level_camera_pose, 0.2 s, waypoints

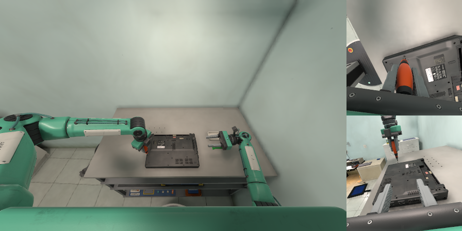R 227 641 390, -99 12 -1, -1 0 100, 50. L -168 635 339, 0 100 -1, 47 1 88, 26. Base. Head 0 46. Camera 759, 0 72 69, 100 0 0
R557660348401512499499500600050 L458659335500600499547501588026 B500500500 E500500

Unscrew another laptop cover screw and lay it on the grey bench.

L458659335500600500585500552000
